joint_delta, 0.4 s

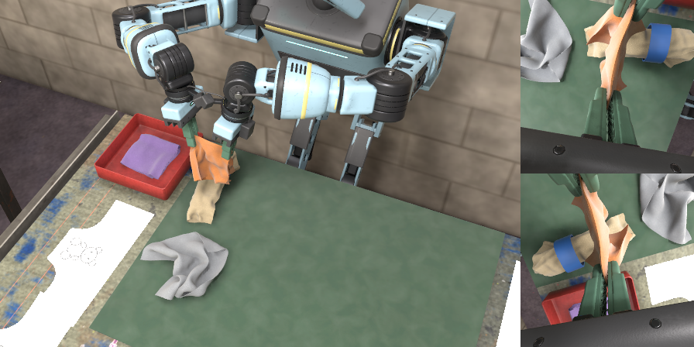R joints 126 39 -77 97 98 -94 -30, 538 -159 1063, 13 18 -97, 99 -1 13, 4. L joints 136 4 -91 75 104 -83 -20, 538 -65 1061, 13 -17 -98, -99 0 -13, 4. Torso joints 393. Base. Camera 1405 486 2158, -58 -31 -75, -44 90 -3

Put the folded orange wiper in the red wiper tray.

R500501500501500500501496 L500499500500500500499496 B500444500
